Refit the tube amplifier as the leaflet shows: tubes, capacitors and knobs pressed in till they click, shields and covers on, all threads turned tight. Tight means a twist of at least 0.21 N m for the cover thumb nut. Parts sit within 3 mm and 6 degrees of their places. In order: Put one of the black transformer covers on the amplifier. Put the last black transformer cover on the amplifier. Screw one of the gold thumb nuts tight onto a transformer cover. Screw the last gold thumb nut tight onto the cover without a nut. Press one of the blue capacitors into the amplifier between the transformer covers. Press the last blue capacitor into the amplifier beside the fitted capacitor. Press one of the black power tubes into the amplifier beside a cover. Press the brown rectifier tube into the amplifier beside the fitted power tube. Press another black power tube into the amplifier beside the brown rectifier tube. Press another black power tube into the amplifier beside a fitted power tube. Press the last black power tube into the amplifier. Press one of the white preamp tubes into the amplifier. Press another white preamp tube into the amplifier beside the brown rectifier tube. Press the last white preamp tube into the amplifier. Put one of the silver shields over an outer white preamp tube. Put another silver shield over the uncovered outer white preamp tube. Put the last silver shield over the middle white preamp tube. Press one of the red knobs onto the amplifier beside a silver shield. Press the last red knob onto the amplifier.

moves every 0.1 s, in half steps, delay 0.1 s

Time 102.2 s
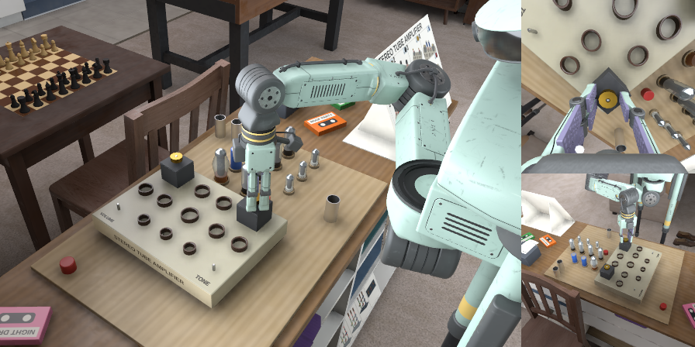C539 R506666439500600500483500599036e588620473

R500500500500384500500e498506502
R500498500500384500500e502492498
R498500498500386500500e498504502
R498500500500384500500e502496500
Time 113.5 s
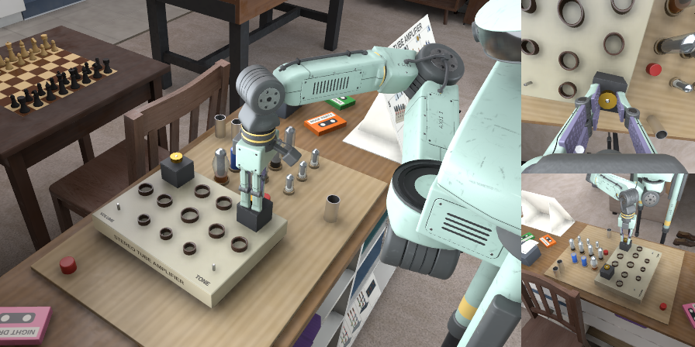C539 R506666439500600500545500590025e591610470

R502504500500520500500
R502504500500520500500
R502504500500520500500
R502504500500520500500
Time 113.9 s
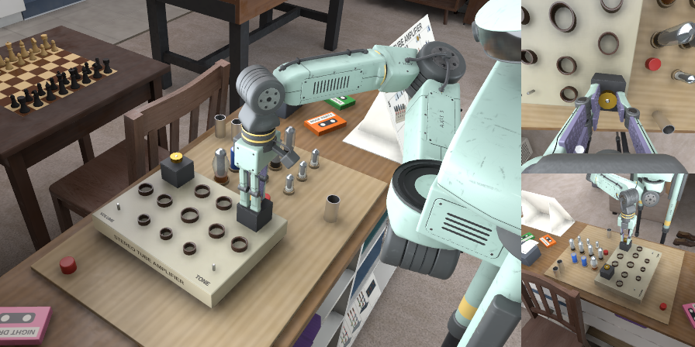C539 R506666439500600500555500584025e591609469

R502504500500518500500
R502504500500518500500
R502504500500518500500
R502504500500518500500
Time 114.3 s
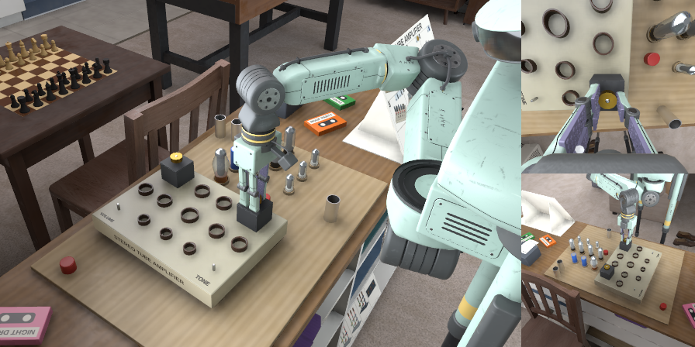C539 R506666439500600500564500577025e591607468

R502504500500518500500e500510504
R502504500500518500500e498520508
R502504500500520500500e496520508
R502504500500528500500
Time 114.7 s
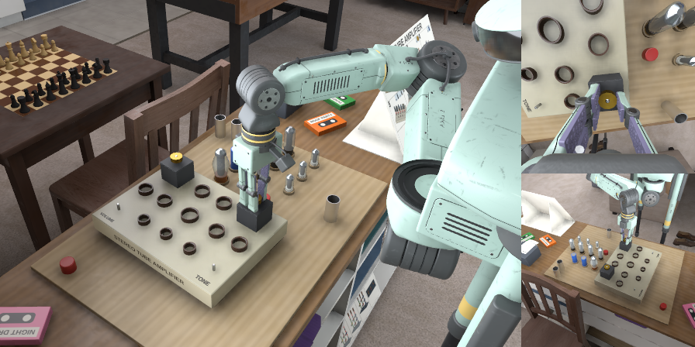C539 R506666439500600500571500570025e591609469

R502504500500536500500
R502504500500532500500
R502504500500524500500
R502504500500518500500
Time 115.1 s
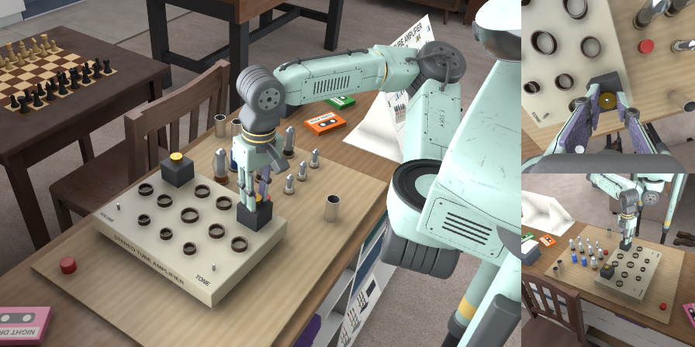C539 R506666439500600500583500556025e591608469

R502504500500518500500
R502504500500518500500e500508502
R502504498500516498500
R502504498500516498500e498512506
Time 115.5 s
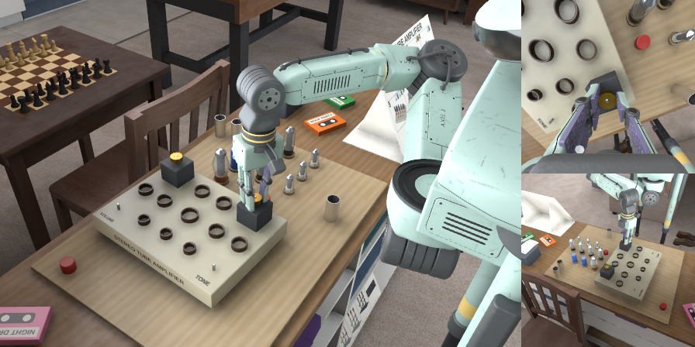C539 R506666439499600500588500547025e591608469

R502504498500518500500
R502504500500518500500e500512504
R502504500500516500500
R502504500500516498500
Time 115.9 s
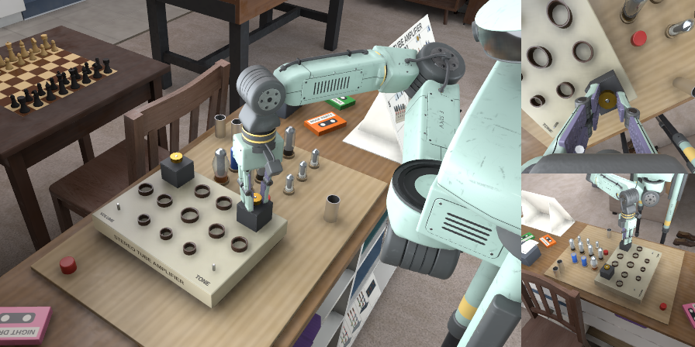C539 R506666439499600500592500540025e591610469

R502504500500518500500
R502504500500528500500
R502504500500536500500
R500504500498542498500
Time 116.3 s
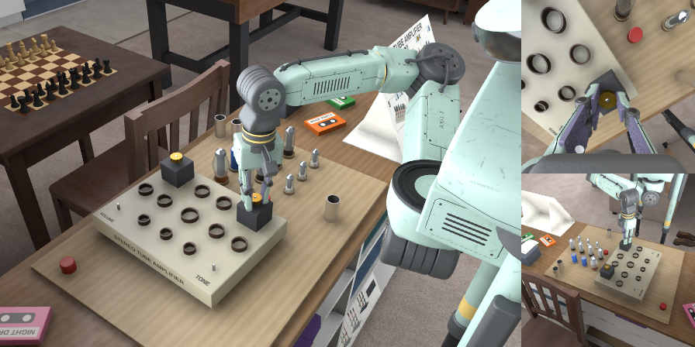C539 R506666439499600500595501530025e591609469

R502504500500544500500e500500500
R502504502500544500500e498516506
R502504502500542500500
R502504502500544500500
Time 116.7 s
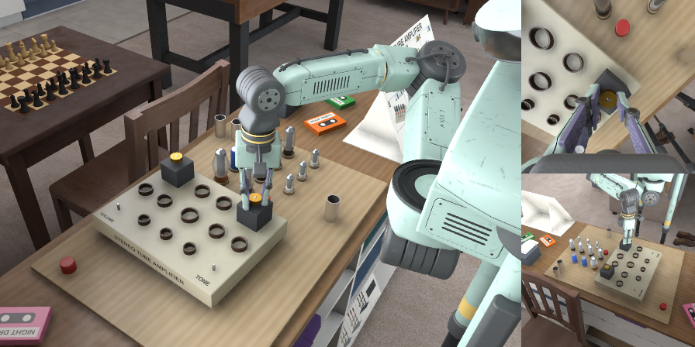C539 R506666438500600500600500501025e591609469

R500500500500492500500e500500500
Re498508504
hold
hold
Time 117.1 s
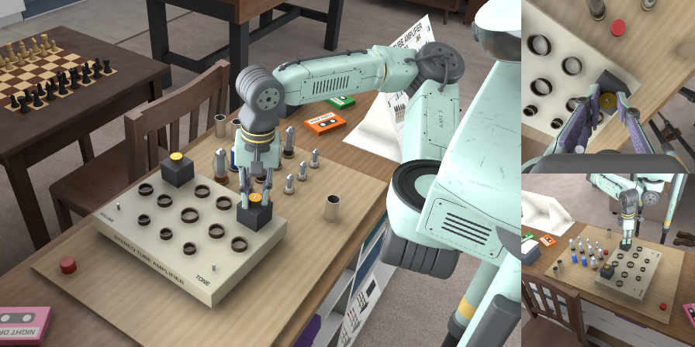C539 R506666439500600500600500498025e591609469

hold
R500500500500500500500
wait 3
R500500498500500500511
hold
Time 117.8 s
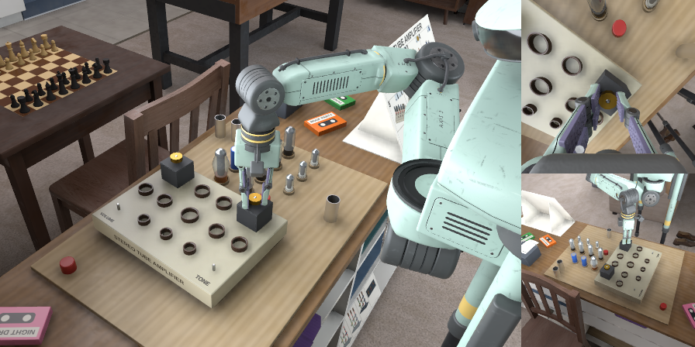C539 R506666439500600500600500498025e591609469

hold
hold
hold
hold
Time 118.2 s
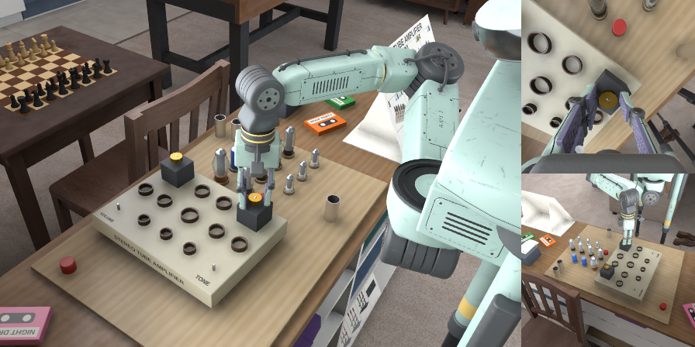C539 R506666439500600500600500498036e591609469

R500476500
R498454506
R493440530500502500500
R488446560500502500505
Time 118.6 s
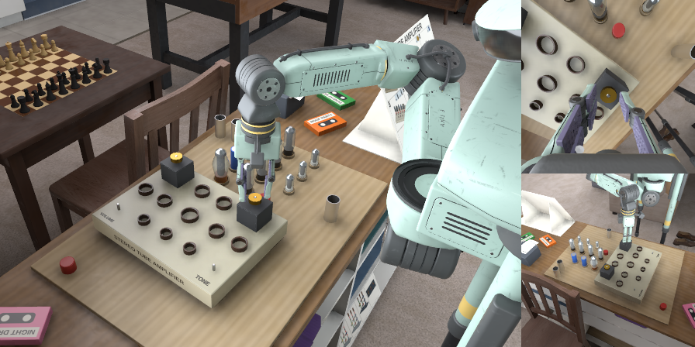C539 R505661439500600500600500498036e591608469

R483466587
R481490603e496510504
R479504609e490512506
R479508611e484514508
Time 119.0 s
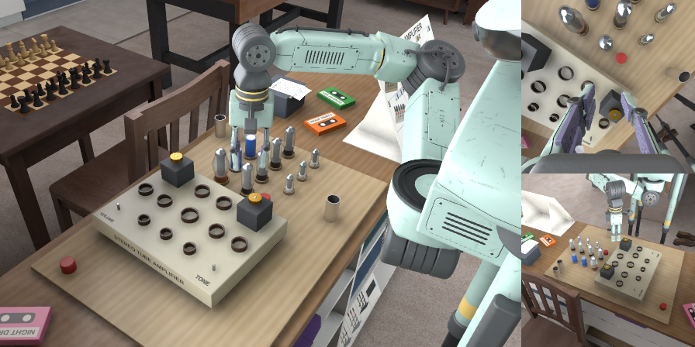C539 R502654455500600499600500497041e590608469

R477508611e478516511
R477508611e474514511
R479506609502502500500e466514511
R479508609e464510509
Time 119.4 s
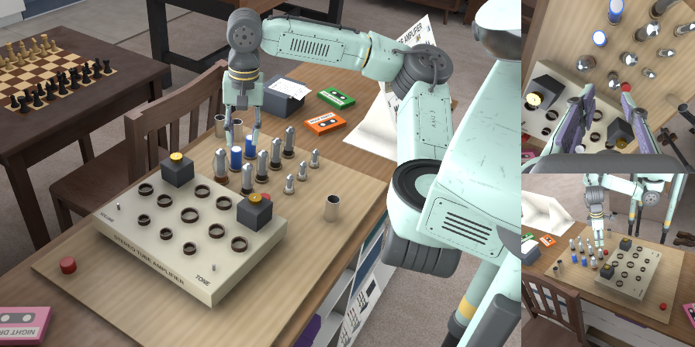C539 R497655480500600499600500497041e586611471

R479522601
R483536587
R488546552
R495544522
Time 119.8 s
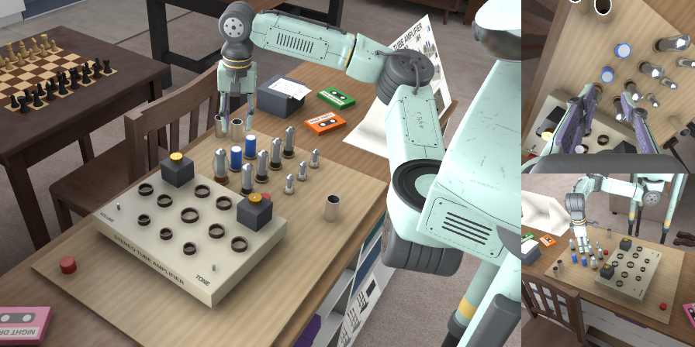C539 R494660499500600499600500496041e579615473

R498528504
R500510502
hold
hold
R500522500
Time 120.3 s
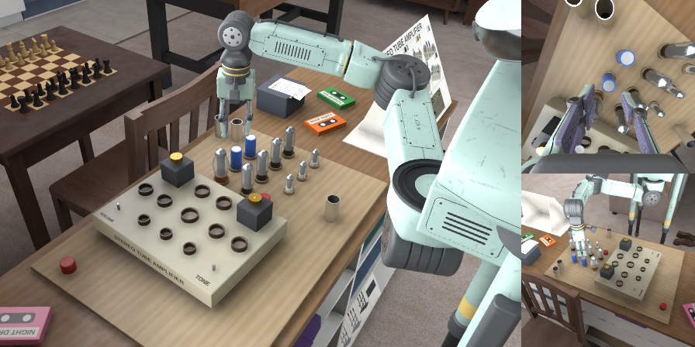C539 R493665500500600500600500497041e579618474

R502546500e506518504
R502574500e508530506
R500582500e508536506
R498576498e504536506
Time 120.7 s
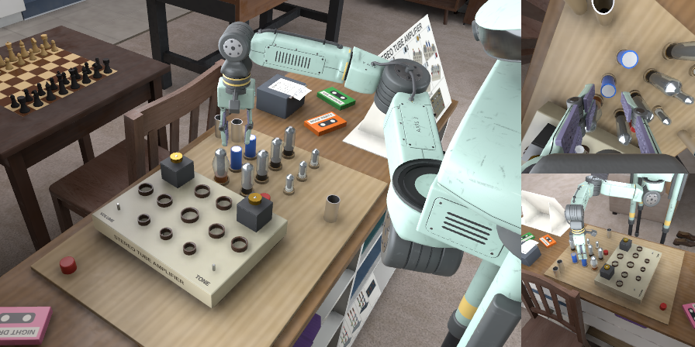C539 R494673500500600500600500497041e580622475

R500554500500500500475
R500532500
R500512500
hold
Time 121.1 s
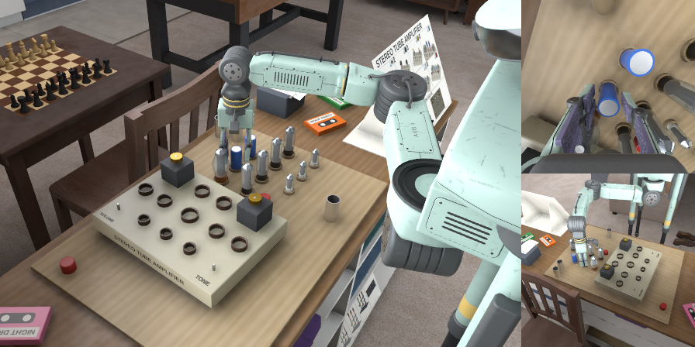C539 R493685500500600500600500497041e580627476

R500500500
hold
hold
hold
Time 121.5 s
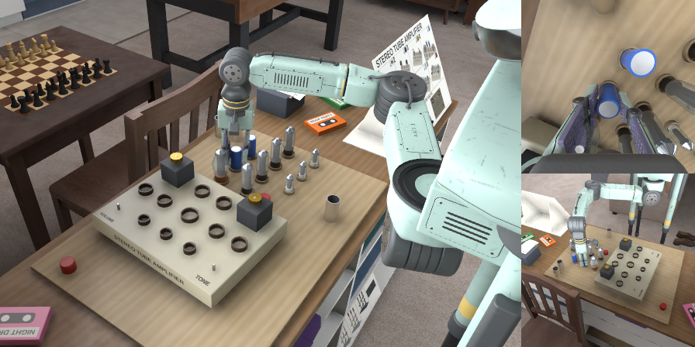C539 R493686500500600500600500497030e580628476

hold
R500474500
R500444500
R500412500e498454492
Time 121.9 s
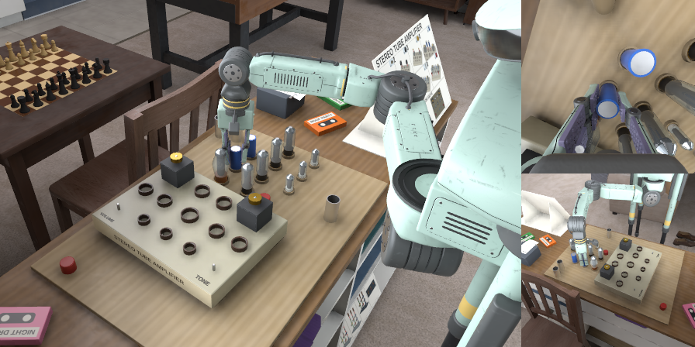C539 R493685500500600500600500497027e580627476

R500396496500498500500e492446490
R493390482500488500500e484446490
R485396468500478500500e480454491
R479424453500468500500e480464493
